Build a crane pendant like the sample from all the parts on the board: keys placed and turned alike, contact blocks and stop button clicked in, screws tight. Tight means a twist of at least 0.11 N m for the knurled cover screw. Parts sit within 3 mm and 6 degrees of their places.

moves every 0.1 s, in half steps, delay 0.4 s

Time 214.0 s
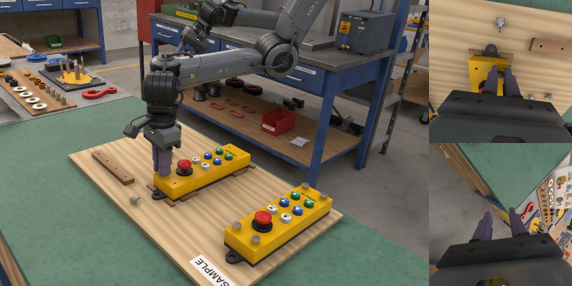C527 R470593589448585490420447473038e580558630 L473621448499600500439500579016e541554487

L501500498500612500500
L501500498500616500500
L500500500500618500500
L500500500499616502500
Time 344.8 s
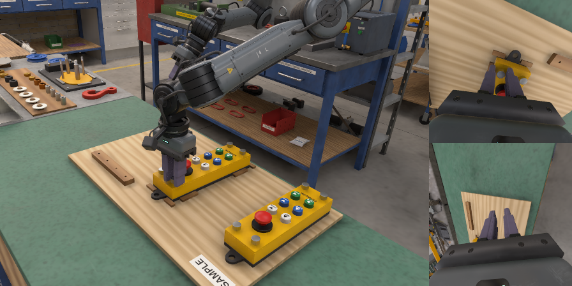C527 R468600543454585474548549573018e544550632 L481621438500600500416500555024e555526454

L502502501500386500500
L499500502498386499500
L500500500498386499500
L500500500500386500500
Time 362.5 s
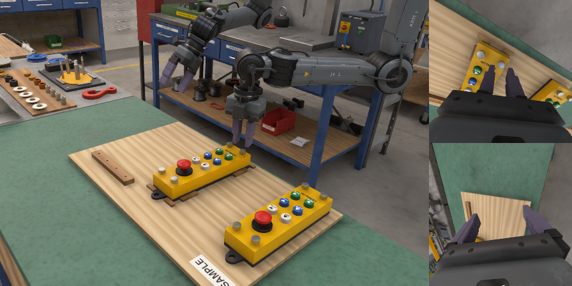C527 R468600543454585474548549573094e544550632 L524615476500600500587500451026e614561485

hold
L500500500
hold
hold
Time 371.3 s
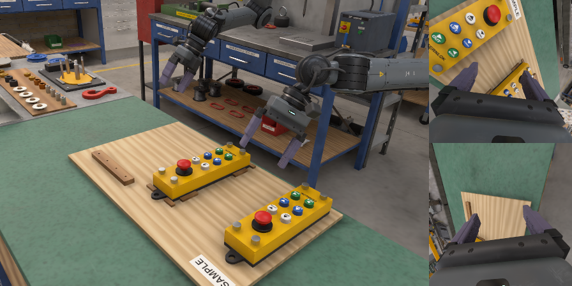C527 R468600543454585474548549573094e544550632 L531599435455585473411454506094e645553465

hold
hold
hold
hold
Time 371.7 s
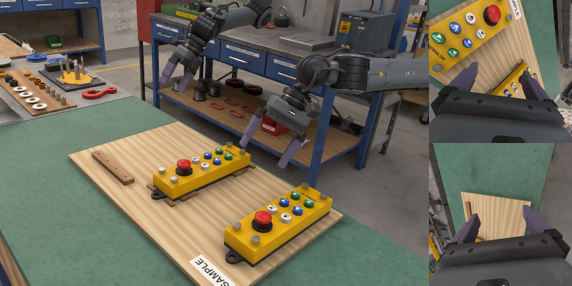C527 R468600543454585474548549573094e544550632 L531599435455585473411454506094e645553465

done
